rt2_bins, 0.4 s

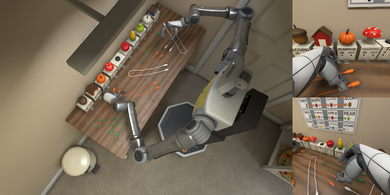R 518 -332 203, 0 54 -84, 100 0 0, 40, tips 14 23 134, 25 79 135, 6 79 135, -11 80 131. L 683 183 33, 12 -53 -84, -97 -22 0, 24, tips 15 -23 122, 17 -79 123, 6 -47 80, -11 -43 72. Base. Camera 302 523 1513, 9 -28 -96, -87 -49 6

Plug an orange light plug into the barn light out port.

0 128 128 128 128 128 128 158 128 128 128 128 128 128 128 128 128 128 128 128 135 107 110 128 128 125 215 129 124 128 129 133 128 128 128 128 128 128 128 128 128 128
